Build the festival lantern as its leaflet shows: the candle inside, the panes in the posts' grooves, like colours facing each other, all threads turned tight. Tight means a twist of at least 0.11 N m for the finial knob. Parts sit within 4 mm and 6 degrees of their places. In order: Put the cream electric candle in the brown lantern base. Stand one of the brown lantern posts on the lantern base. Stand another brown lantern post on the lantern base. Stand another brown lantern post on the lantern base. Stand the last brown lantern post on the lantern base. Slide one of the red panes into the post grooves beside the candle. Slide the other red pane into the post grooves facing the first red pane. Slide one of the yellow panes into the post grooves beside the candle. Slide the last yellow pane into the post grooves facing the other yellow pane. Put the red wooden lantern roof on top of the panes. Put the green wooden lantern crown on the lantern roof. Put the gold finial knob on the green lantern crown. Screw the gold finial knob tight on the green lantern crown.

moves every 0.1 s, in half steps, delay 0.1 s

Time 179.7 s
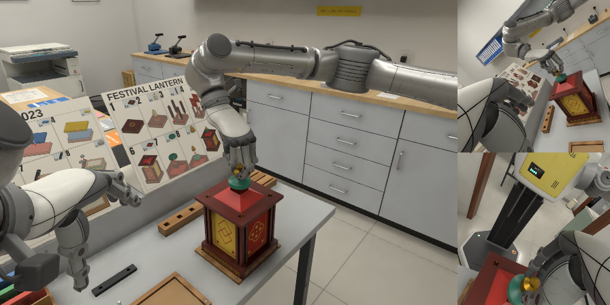C527 R504587399500600500555499417016t516534633i525567635m506566634r489544565e572540430 L459572329508594533478534409104t509510633i525388635m506387635r489387631e488520214

R504500498502544501500t501522492m500490496r500501497
R506498500500572500500t501520493i498489496m500492496r500501497
R504498501500592500500t500518494i498490497m500493497r500501497e570522554
R503498503499602502500t500517495i498491497m500494498r500501498
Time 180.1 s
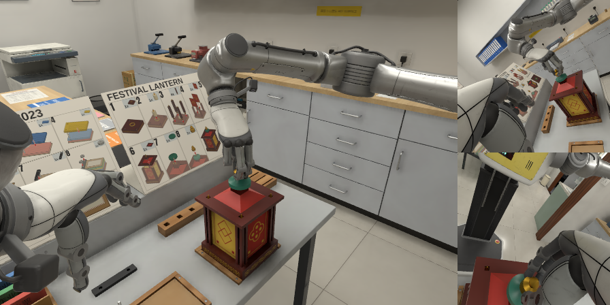C527 R504587399501600501509501400017t516533634i526566635m507566634r489545561e583543438 L459572329508594533478534409104t509510633i525388635m506387635r489387631e488520214

R504498501500606503500t500516495r500501499
R504498498500606503500t500516495
R504498498499604504500t500516495e575466535
R503498500497602503500t500517495
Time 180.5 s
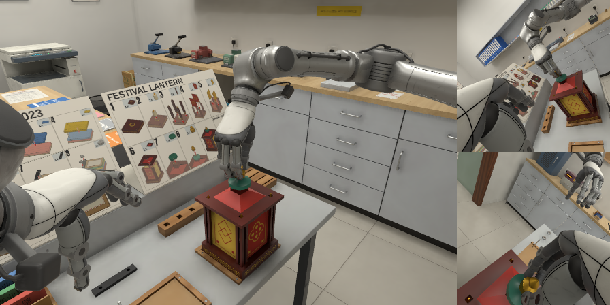C527 R504587399501600501435502424017t516533634i526566635m507566635r489546560e601540448 L459571329508594533478534409104t509510633i525388635m506387635r489387631e488520214

R504500498497600503500t500518495
R504500498500600503500t500518494
R504498498500602503500t500518494
R503500497500604503500t500517495
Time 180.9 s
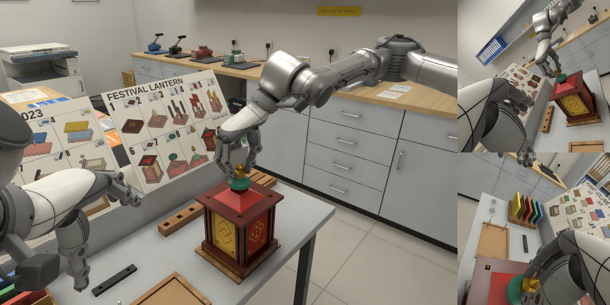C527 R504587399501600500400501490017t516533634i526566635m507566635r489546560e605536450 L459572329508594533478534409104t509510633i525388635m506387635r489387631e488520214

R501500498502606501500t500517495
R501498498503606500500t500517495
R501498498503604500500t500517495e418482457
R501500498503604500500t500517495e413466445
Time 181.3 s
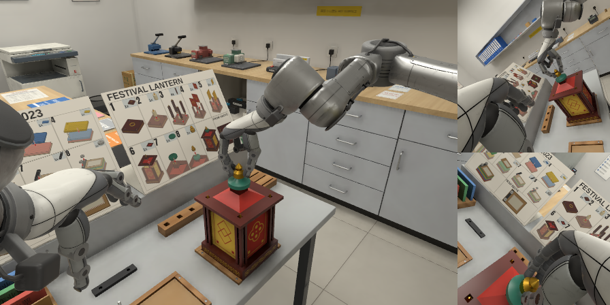C527 R504587399500600499423501564017t516533634i526566635m507566635r489546560e591536443 L459572329508594533478534408104t509510633i525388635m506387635r489387631e488520214

R501500498501604498500t500517495i498492498e416434435
R504500498503604497500t500517495m500495498e421394417
R503500500503604497500t500517495e426378401
R504498501503606497500t500516495e434386389
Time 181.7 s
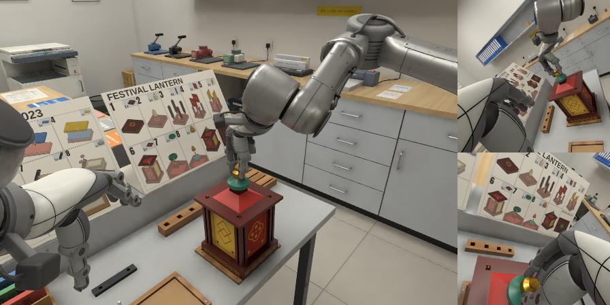C527 R504587398499600499491501600017t516533634i526566635m507566634r489546560e575516427 L459572329508594533478534408104t509510633i525388635m506387635r489387631e487520214

R503498503503606497500t499516495e439404380
R503498503501594498500t499515495e449426386
R503498503501578498500t499515495e460448401
R503496503500550500500t499516495e473472433
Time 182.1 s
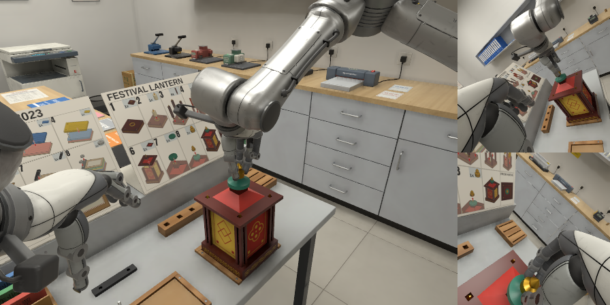C527 R504587399500600500557500582017t516533634i526566635m507566634r489546560e565499405 L459572328508594533478534409104t509510633i525388635m506387635r489387631e487520214

R502496501500522500500t499517495i498491497
R504498501t499517495m499494498
R504498501t499517495
Rt499517495m500494498
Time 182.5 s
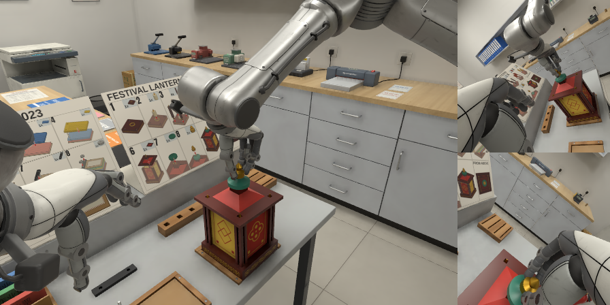C527 R504587399500600500565500576017t516533634i526566635m506566635r489546560e564498401 L459572329508594533478534409104t509510633i525388635m506387635r489387631e487520214

Rt499517495
Rt499512497i499494498m500496499
Rt500504499i500498499m500499499
Rt500499500i500501500m499500500
Rm500501500
Rt500499500
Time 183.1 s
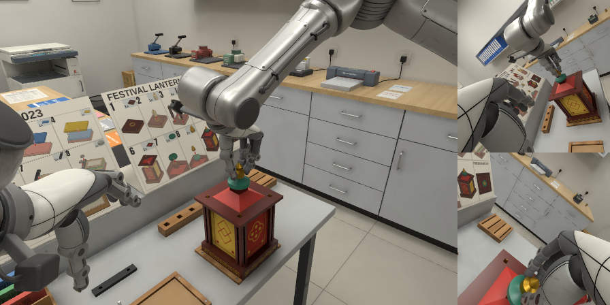C527 R504587399500600500565500576020t515531634i526568635m506567635r489546560e564498401 L459572329508594533478534409104t509510633i525388635m506387635r489387631e488520214

Ri500501500m500501500
Rt500497500i500504500m500504500
Rt499493500i500509500m500509500r500499503
Rt499494500m500510500r500499506
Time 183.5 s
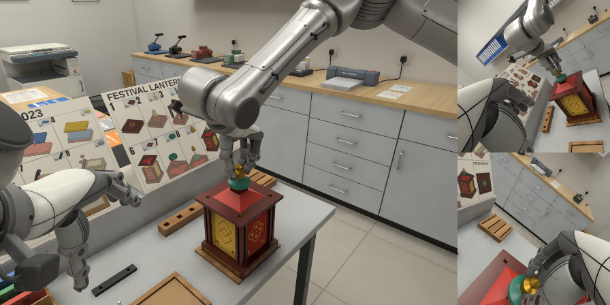C527 R504587399500600500565500576028t515528634i526572636m506572635r489546561e564498401 L459572329508594533478534409104t509510633i525388635m506387635r489387631e488520214

Rt500497500i500504500m501505500r500499506
Rr500499506
Rr500499505
R503498500500494500500m500499500r500499504
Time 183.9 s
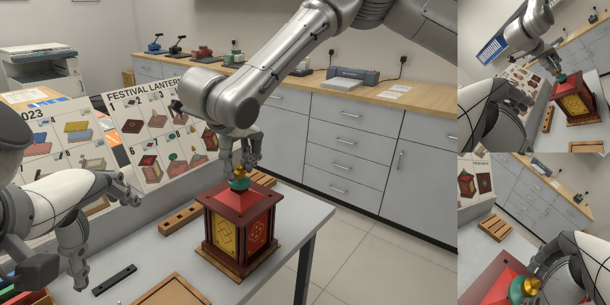C527 R504587399500600500565500576036t514525634i526576636m507577635r489544569e564498401 L459572329508594533478534409104t509510633i525388635m506387635r489387631e488520214

R503498500500470500500
R504498501500444500500
R504498501500420503500
R504498501500404503500e543478542
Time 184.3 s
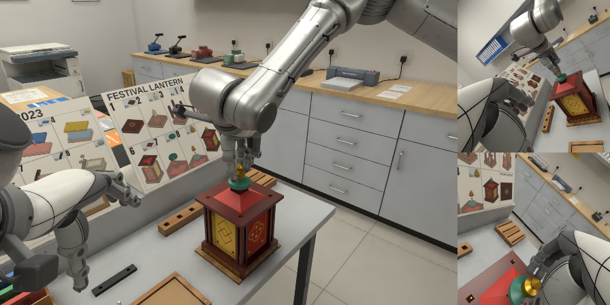C527 R504587399500600500531500595035t514525634i526576636m507576635r489544571e569495406 L459572329508594533478534409104t509510633i525388635m506387635r489387631e488520214

R506498500500398500500
R504498498500396500500
R503500500499394502500e569502574
R504500501497394500500
